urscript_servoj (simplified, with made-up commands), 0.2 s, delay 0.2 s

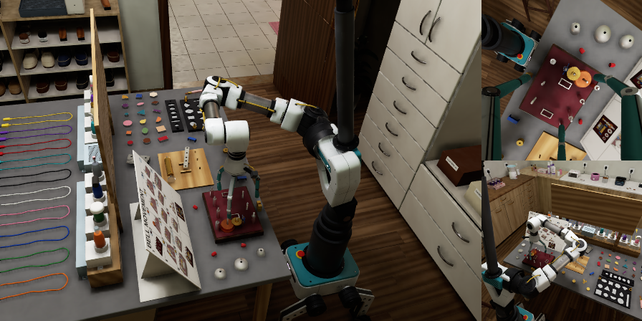R joints 116 30 -82 110 -74 97 -98, 445 -3 110, -1 5 -100, 100 1 -1, 148, tips 0 -80 200, 71 41 200, -69 40 200. Torso joints 173. Base. Camera 758 982 1228, -23 -71 -67, -96 26 6
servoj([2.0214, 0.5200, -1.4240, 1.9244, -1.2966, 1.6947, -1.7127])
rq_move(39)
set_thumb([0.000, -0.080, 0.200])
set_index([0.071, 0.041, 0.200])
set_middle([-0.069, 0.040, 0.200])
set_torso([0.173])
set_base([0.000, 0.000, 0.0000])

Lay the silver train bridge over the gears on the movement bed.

servoj([1.9845, 0.8108, -1.4319, 1.9455, -1.3250, 1.7186, -1.9153])
rq_move(88)
set_thumb([0.000, -0.062, 0.200])
set_index([0.056, 0.032, 0.200])
set_middle([-0.052, 0.030, 0.200])
set_base([0.000, 0.000, 0.0002])
